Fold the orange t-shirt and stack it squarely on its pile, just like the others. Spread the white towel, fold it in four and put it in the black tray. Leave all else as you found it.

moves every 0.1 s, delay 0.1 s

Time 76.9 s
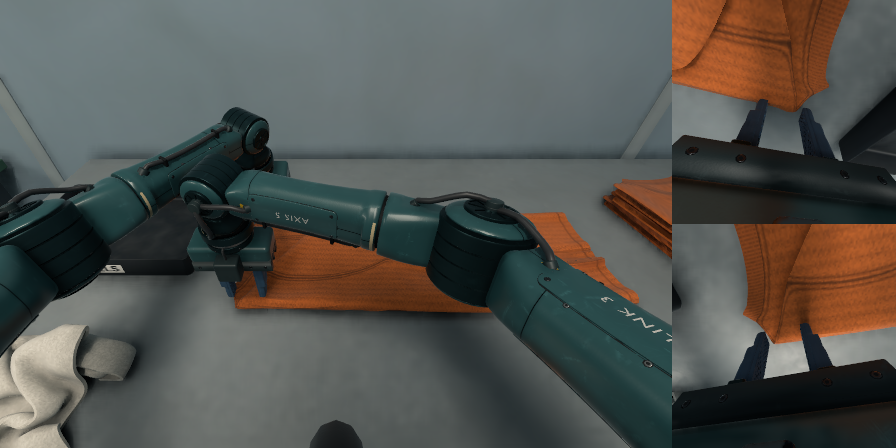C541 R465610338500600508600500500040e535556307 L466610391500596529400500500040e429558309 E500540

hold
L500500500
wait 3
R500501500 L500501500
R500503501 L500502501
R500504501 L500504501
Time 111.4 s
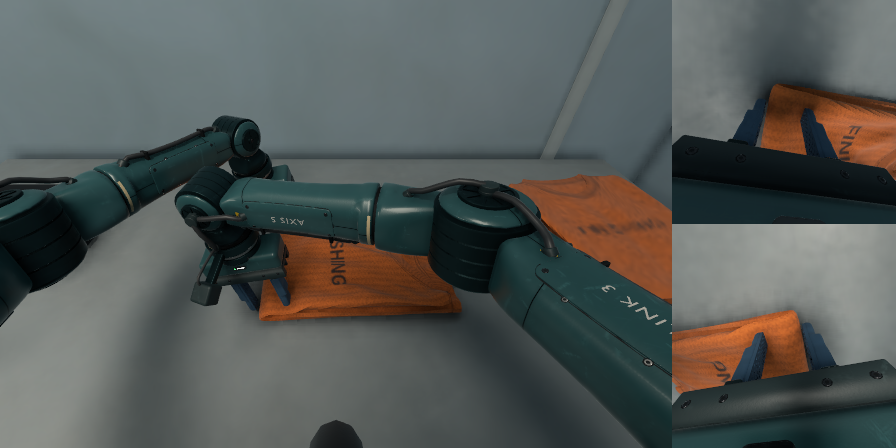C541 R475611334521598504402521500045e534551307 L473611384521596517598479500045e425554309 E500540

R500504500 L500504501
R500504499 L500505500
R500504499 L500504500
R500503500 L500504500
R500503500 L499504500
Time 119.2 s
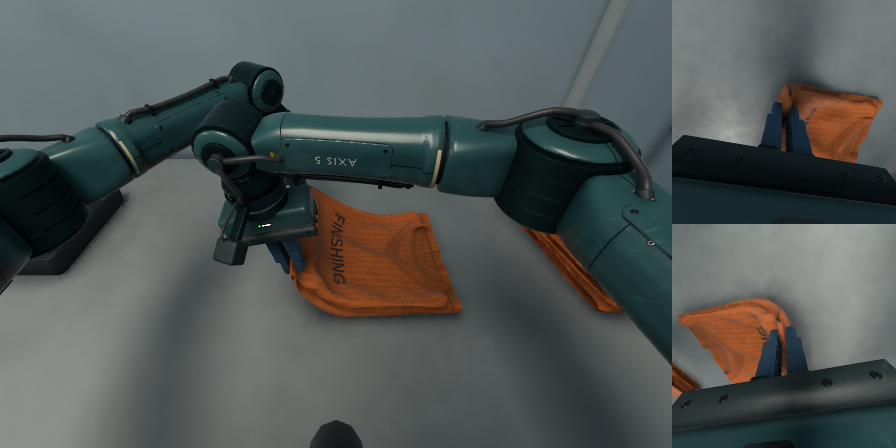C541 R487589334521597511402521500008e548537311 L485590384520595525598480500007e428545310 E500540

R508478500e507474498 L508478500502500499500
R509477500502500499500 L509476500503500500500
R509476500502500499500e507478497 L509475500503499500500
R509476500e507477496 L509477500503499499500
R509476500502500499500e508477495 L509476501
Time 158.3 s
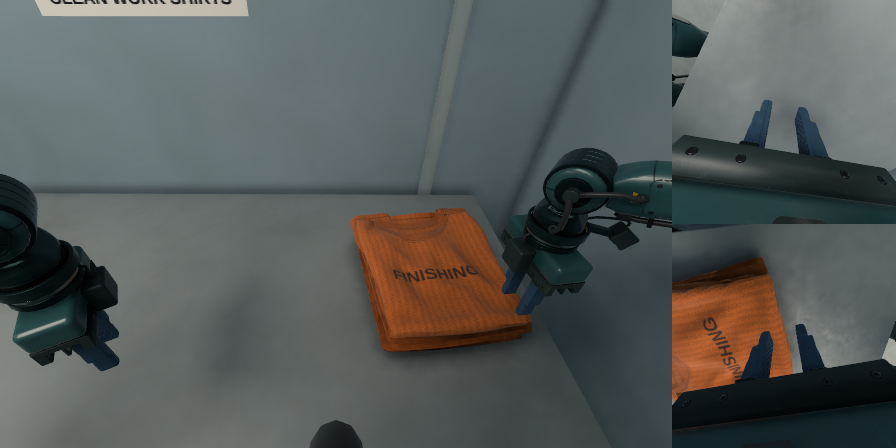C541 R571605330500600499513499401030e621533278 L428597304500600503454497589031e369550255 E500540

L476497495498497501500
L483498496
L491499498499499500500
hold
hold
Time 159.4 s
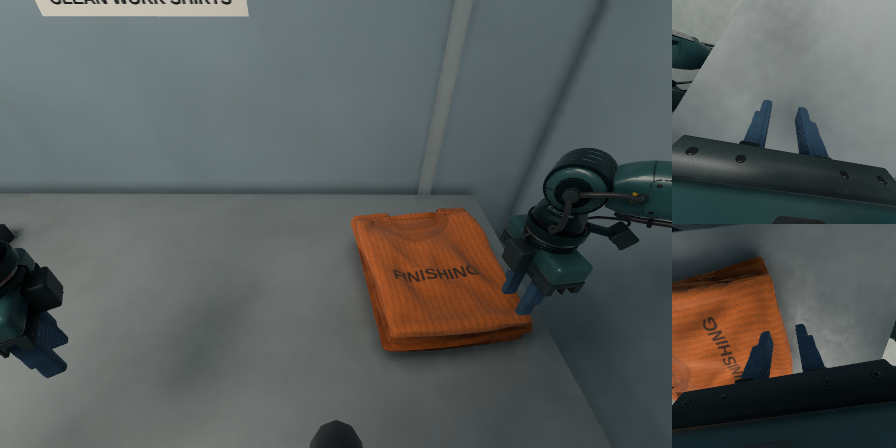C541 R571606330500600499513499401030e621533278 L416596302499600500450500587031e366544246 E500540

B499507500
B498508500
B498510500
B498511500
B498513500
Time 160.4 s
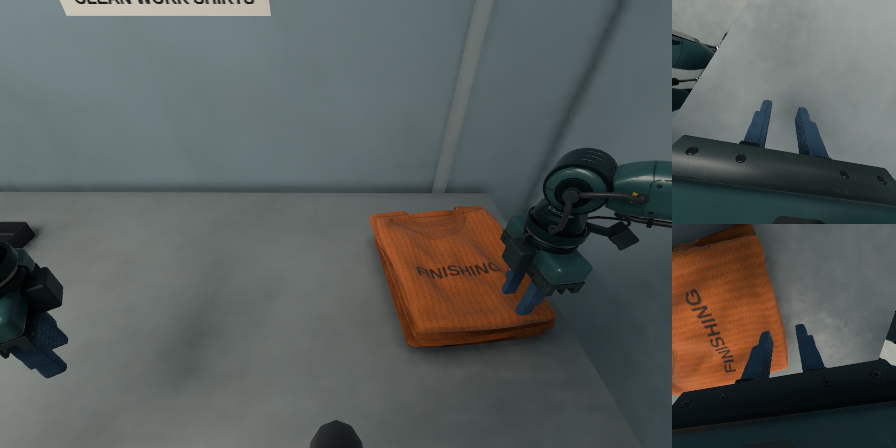C540 R571605330501600499513499401030e622533278 L416596302500600500450500587031e367544246 E500540

B496521500
B496523499
B496524499
B495525500
B495526500
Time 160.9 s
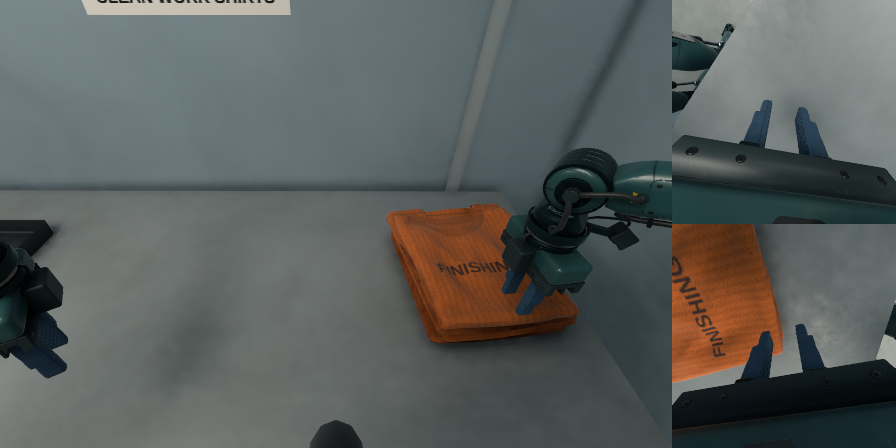C541 R571605330501600499513499401030e623533278 L416596302500600500450500587031e368544246 E500540

B495528500
B494529500
B494530500
B494530500
B494532500
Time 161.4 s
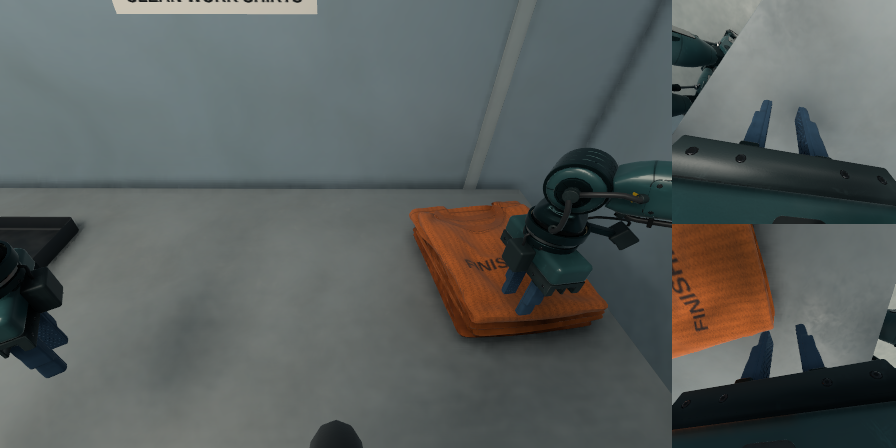C540 R571605330501600499513499401030e623533279 L416596302500600500450500587031e368544246 E500540

B494533500
B494534500
B494534500
B493535499
B493536499
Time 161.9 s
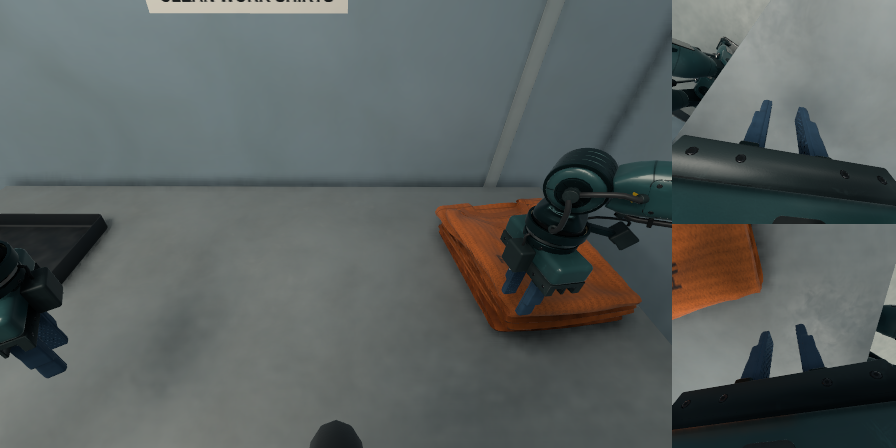C541 R571605330501600499513499401030e623533279 L416596302500600500450500587031e368544246 E500540

B493538500
B493538500
B493539500
B493539500
B492540500
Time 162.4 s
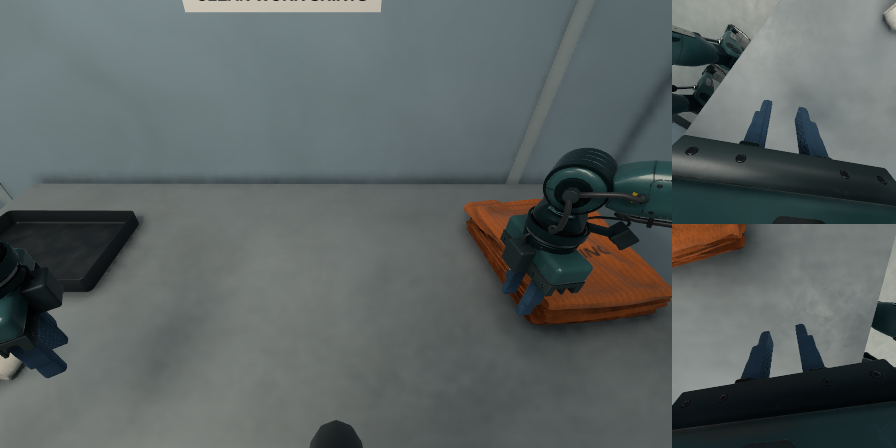C541 R571605330501600499513499401030e623533279 L416596302499600500450500587031e368544246 E500540

B492540500
B492541500
B493541500
B493542499
B492542499
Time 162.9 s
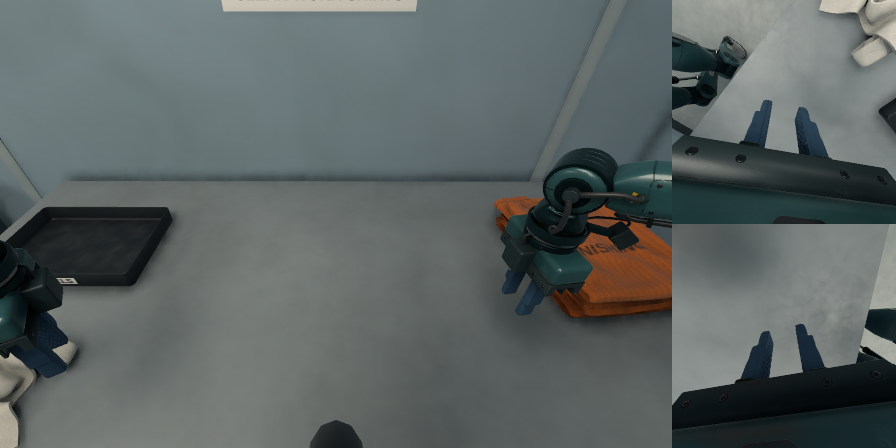C540 R571605330501600499513499401030e623533279 L416596302500600500450500587031e369544246 E500540

B492542500
B492542500
B492542500
B492542500
B492542500
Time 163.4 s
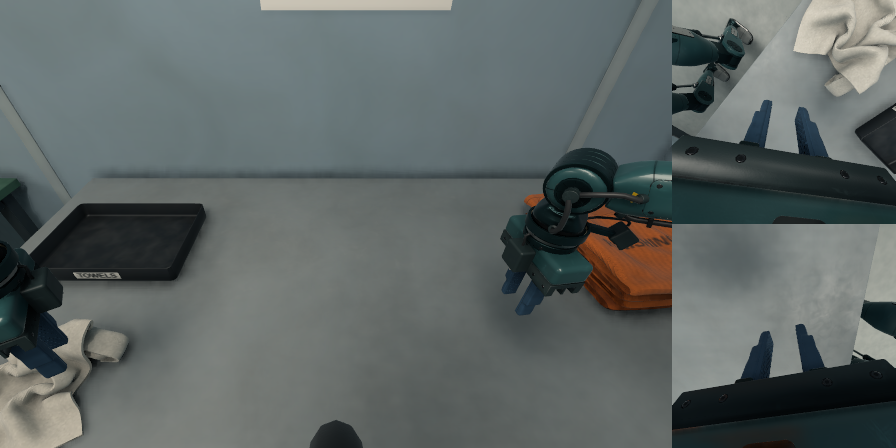C541 R571606330501600499513499401030e623533279 L416596302500600500450500587031e369544246 E500540

B492543500
B492543499
B492542499
B492542500
B492542500
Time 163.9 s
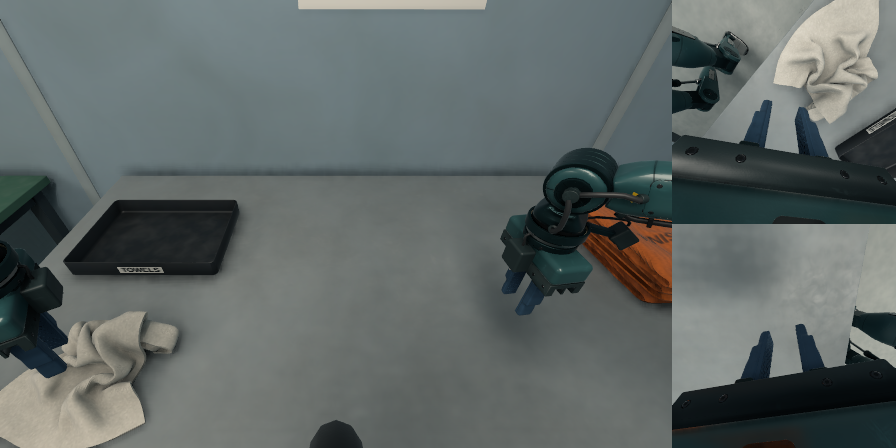C541 R571605330501600499513499401030e623533279 L416596302500600500450500587031e369544246 E500540

B492541500
B492541500
B493541500
B493540500
B493540500
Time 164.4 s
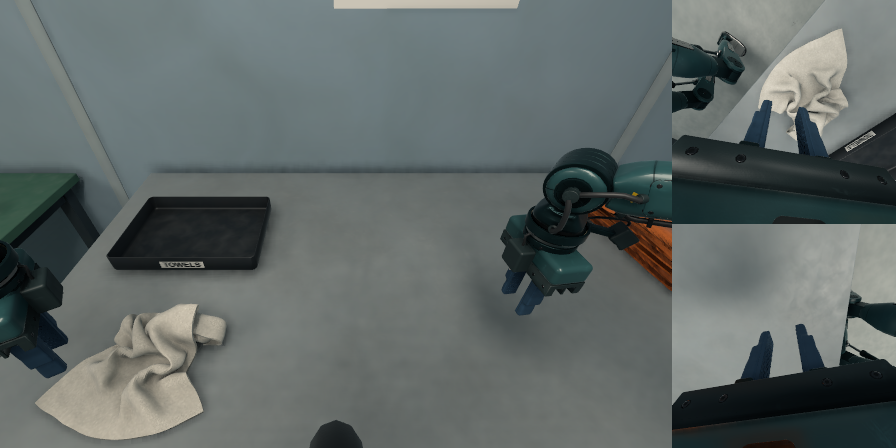C540 R571605330501600499513499401030e623533279 L416596302500600500450500587031e369544246 E500540

B492539500
B493539499
B493538499
B493537500
B493536500
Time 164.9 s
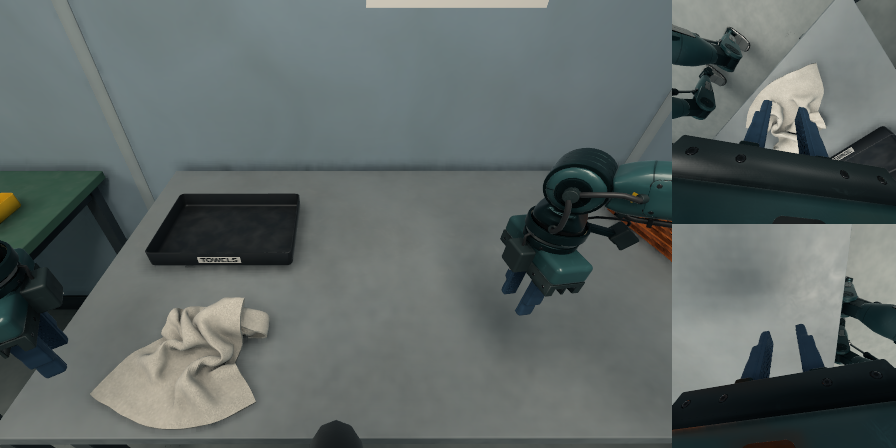C541 R571605330501600499513499401030e623533279 L416596302500600500450500587031e368544246 E500540

B493535500
B494535500
B494534500
B494533500
B494531500
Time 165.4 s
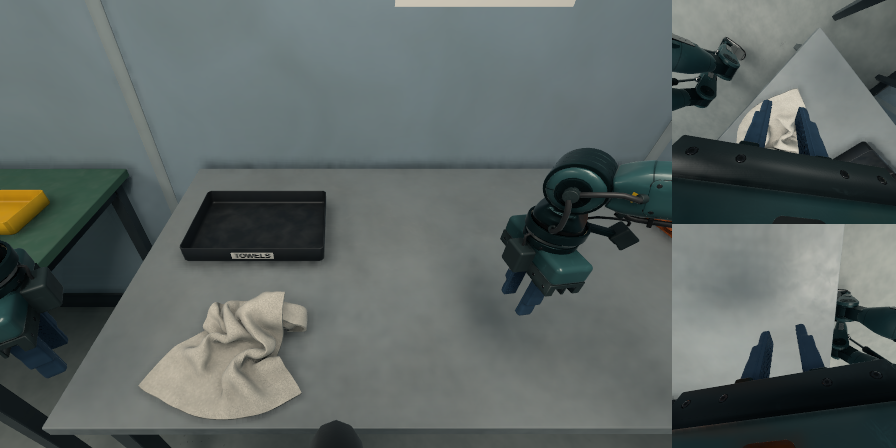C541 R571605330501600499513499401030e623533278 L416596302500600500450500587031e368544246 E500540

B494530500
B494530499
B495529499
B495528500
B495526500
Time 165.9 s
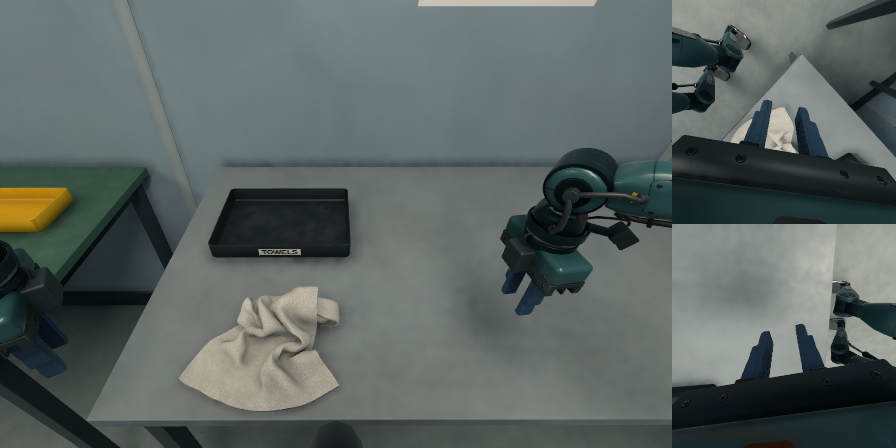C540 R571605330501600499513499401030e623533279 L416596302500600500450500587031e368544246 E500540

B495525500
B496523500
B496522500
B496521500
B496520500
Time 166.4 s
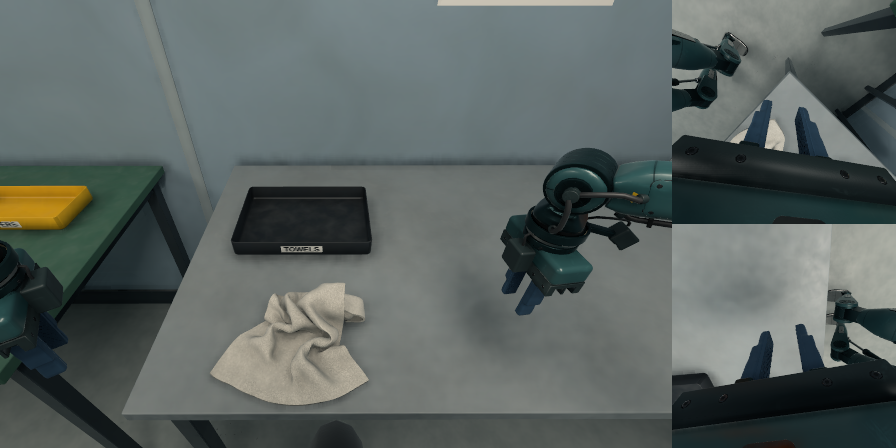C541 R571605330501600499513499401030e622533278 L416596302500600500450500587031e368544246 E500540

B496518500
B497517500
B497515500
B498514500
B498512500
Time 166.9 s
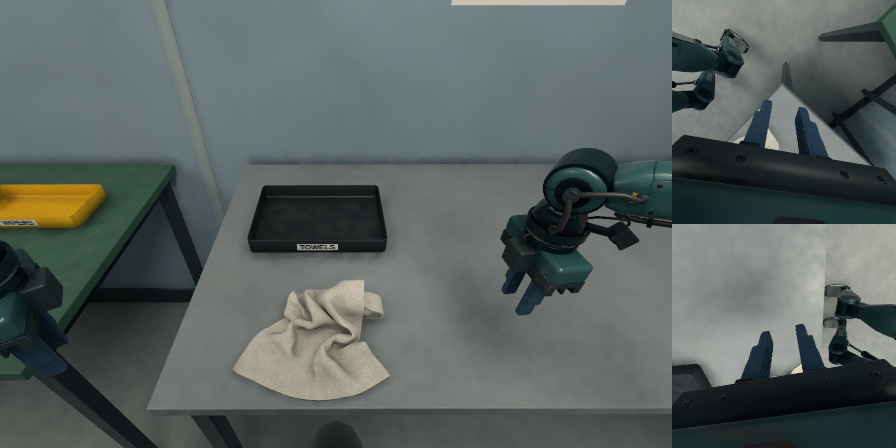C541 R571605330501600499513499401030e622533278 L416596302500600500450500587031e367544246 E500540

B498511500
B498510500
B498508500
B499506500
B499505500
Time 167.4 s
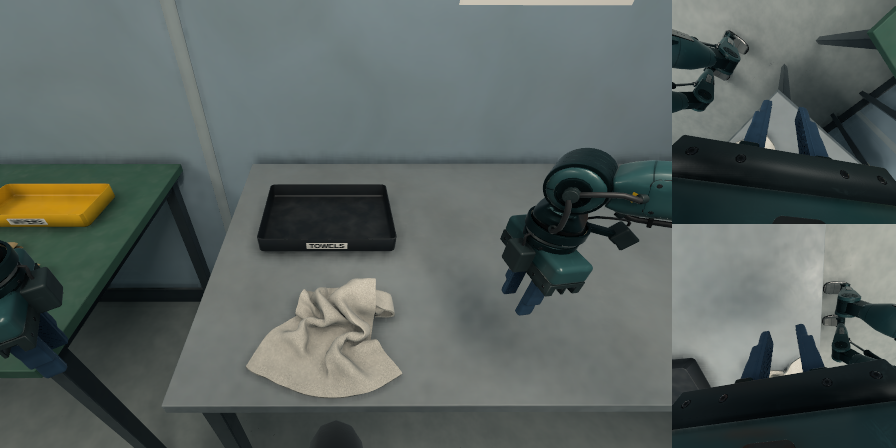C541 R571605330501600499513499401030e622533278 L416596302500600500450500587031e367544246 E500540

B499504500
hold
hold
hold
hold
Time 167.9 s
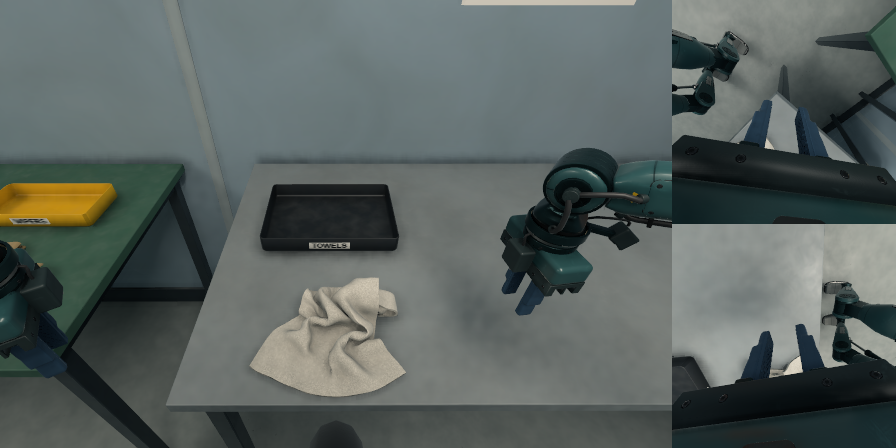C540 R571605330501600499513499401030e621533278 L416596302500600500450500587031e366544246 E500540

hold
R494503499500499500510 L506504503500503500510
R489507498500497500500 L514509506500507500500
R482511497500495500500 L521515510500511500500
R477513496500493500500 L526519513500514500500
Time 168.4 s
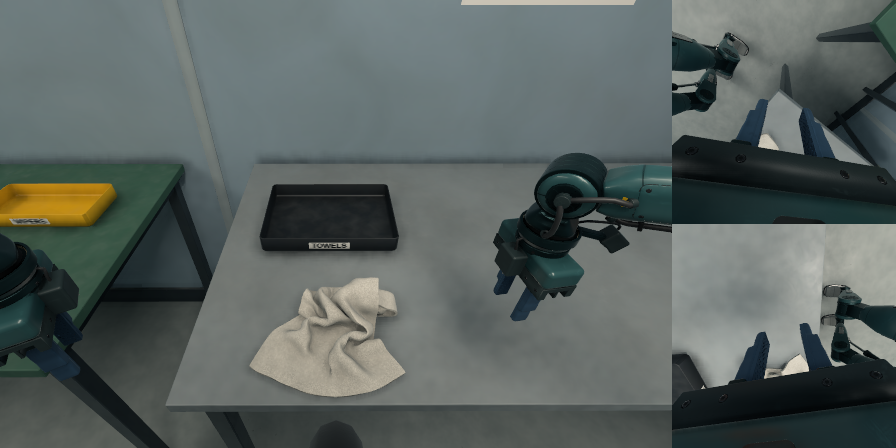C541 R568607330501600499516499401040e620533280 L420599304499600500456500590041e367546249 E500540

R474515495500492500500 L531521515500516500500
R472517496500492501500 L534522516500517500500
R471517495500492501500 L535523516500517499500
R471517495501492501500 L534523516500517499500
R471517494500492500500 L534523516501517500500
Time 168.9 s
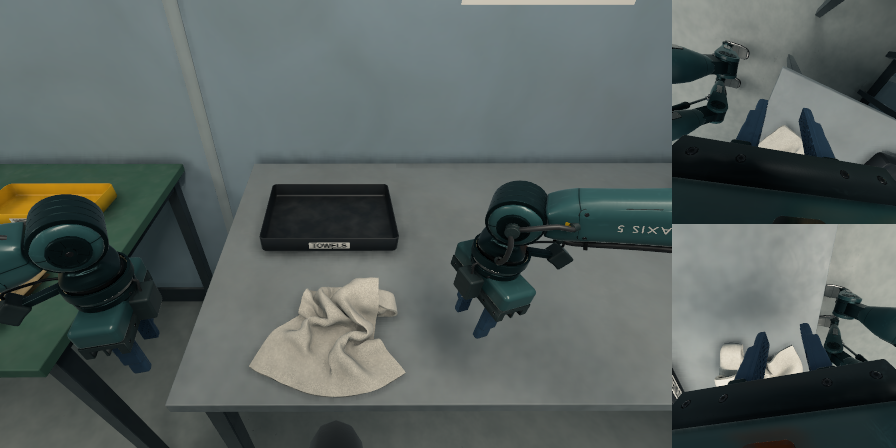C541 R554616327500600499530499404040e613536288 L437610312500600499484501599041e375559266 E500540

R471517495500492500500e479504519 L534523516501517500500
R472516495500492500500 L534523517500518499500
R471516495501492501500 L535523517500518499500
R471517495500492501500 L535523516501517499500
R472517495500492501500 L534522515501517500500
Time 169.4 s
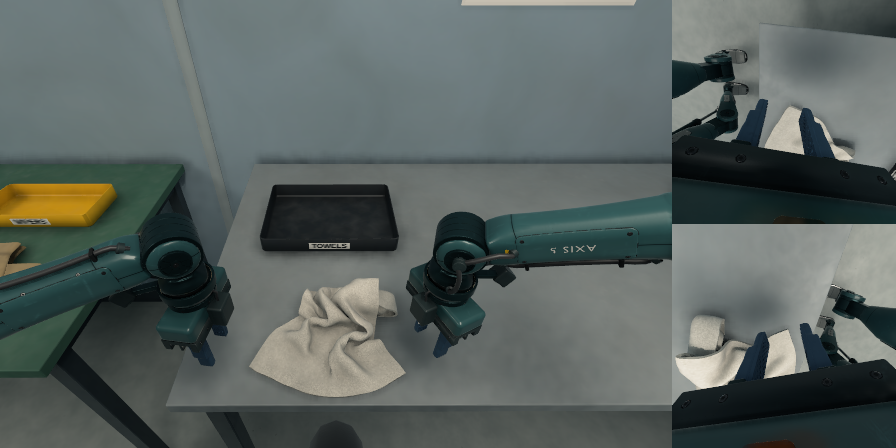C541 R538625325500600500543500410040e603540298 L455623320500600499517501599041e389570281 E500540

R475515496500493500500 L529520514501515500500
R479512496500494500500 L525516513501513499500
R484509497501495500500 L519513509500510499500
R488507498501497501500 L514509506500507500500
L508505503
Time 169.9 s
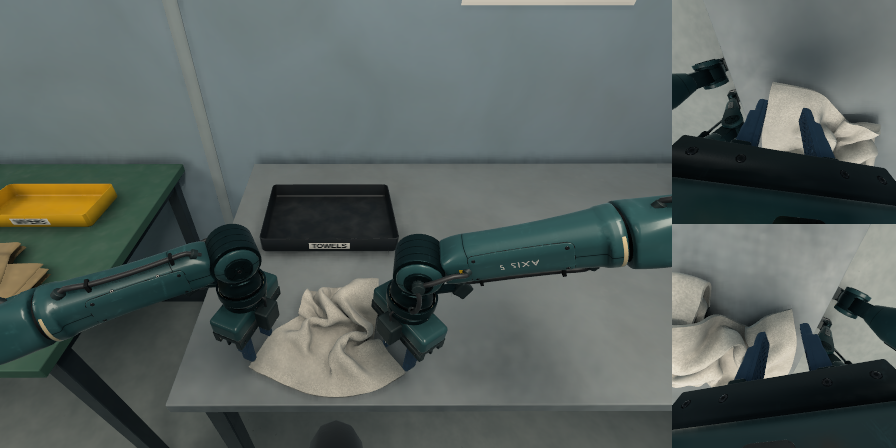C541 R527632323501600500554500416040e592545304 L469632327500600500540500592041e402576290 E500540

R498501500
hold
hold
hold
R499510501500499500500 L500510500e499501500
R498520502 L500521499
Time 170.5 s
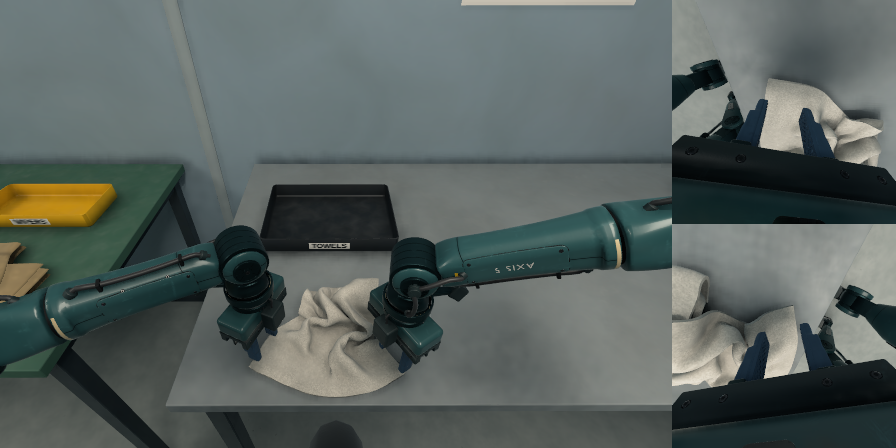C541 R526633323500600500554501416040e591546304 L470633327500600500541500591041e404576291 E500540

R498525502499499499500 L500526499
R498522502 L501524498
R499515501 L500515499
L500506500
hold
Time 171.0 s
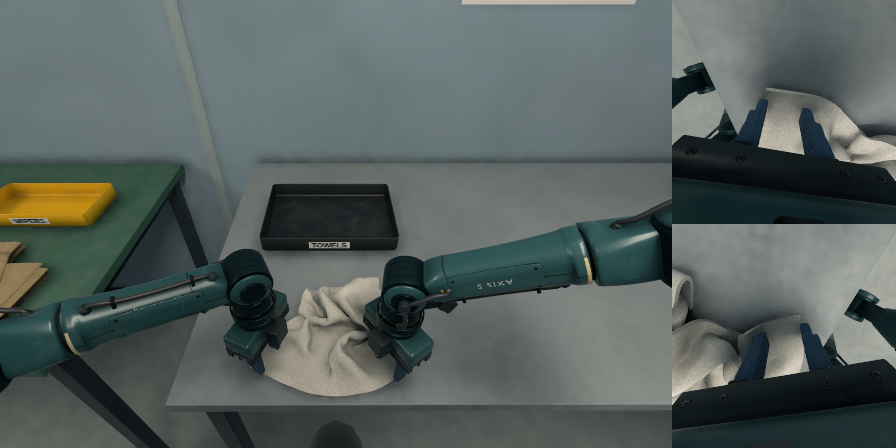C541 R525643324501600500555499416040e588552305 L470643327500600500541500591041e405580289 E500540

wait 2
R500501500 L500501500
R500502500 L500502500
R500503500 L500503500
R500503500 L500503500
R500504500 L500504500
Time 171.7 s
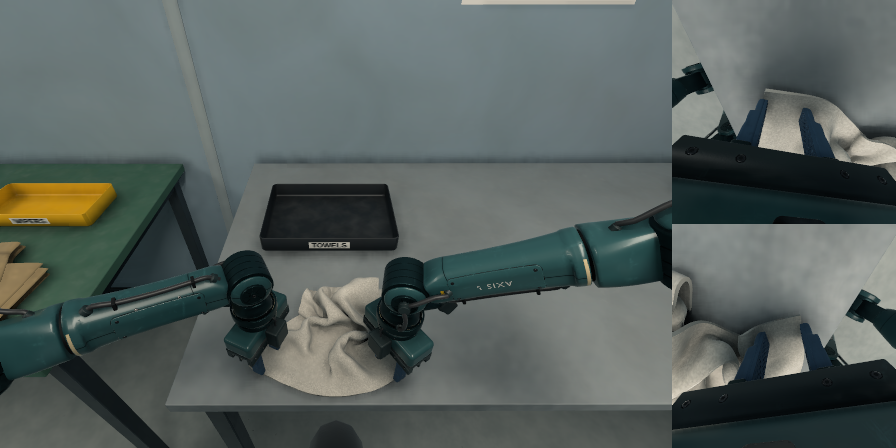C541 R525643324501600500555499416040e588552305 L470644327500600500541500591041e405580289 E500540

R500504500 L500504500
R500503500 L500504499
R500503500
hold
R500503499
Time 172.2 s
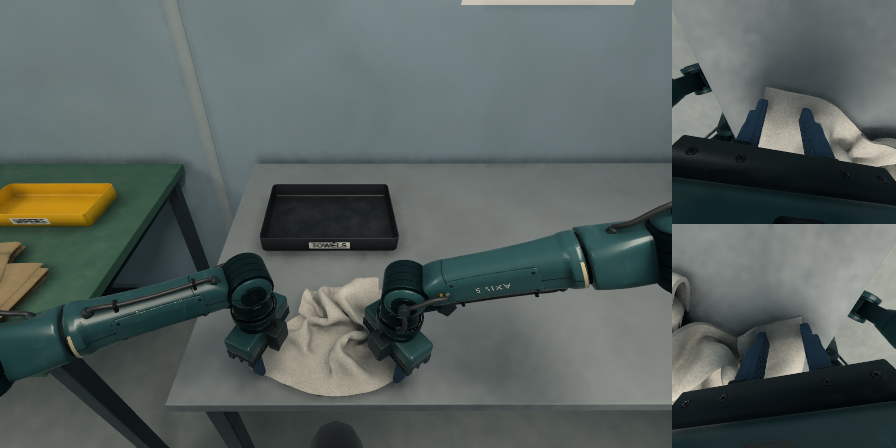C540 R525644324500600500555500416040e587553305 L470645327500600500541500591041e405580289 E500540

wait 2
R500503500499500500497 L500503500500501500497
hold
R500503499499500500497 L500504500499500500500
L500503500499500500508
R501503499500500500497
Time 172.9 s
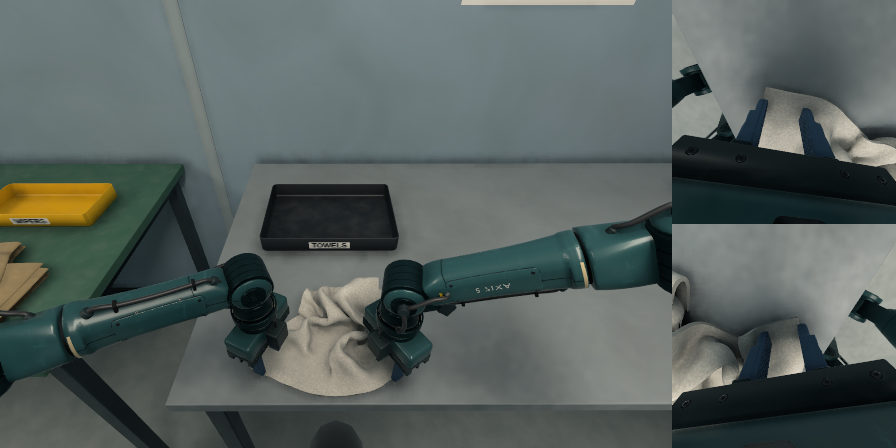C540 R525644324500600500555500416034e587553305 L470645327500600501541499591040e405580289 E500540

L499503499500500500497
R501504499499500499497
L500504499499500500497
R501503499499500500497
L500503499499500500497
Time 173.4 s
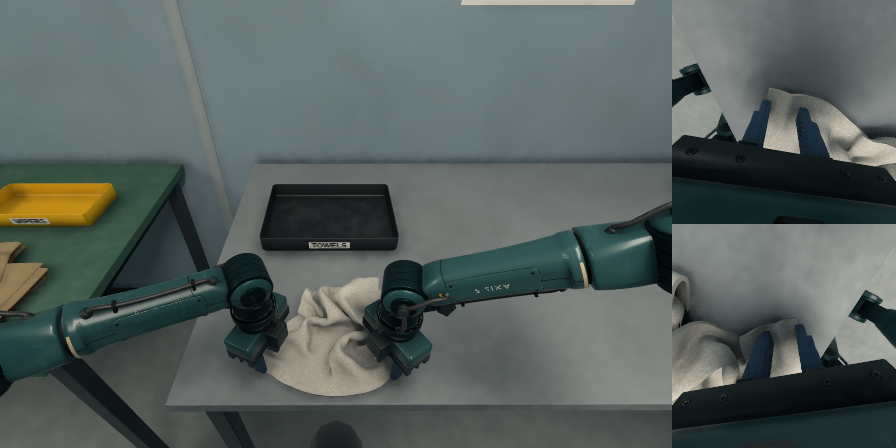C540 R525644324500600500555500416028e587553305 L470645327500600501541499591033e405580289 E500540

R501503499500500500497
L499504499500500500497
R501504499499500499497
L499503499499500500497
R501503499499500499497
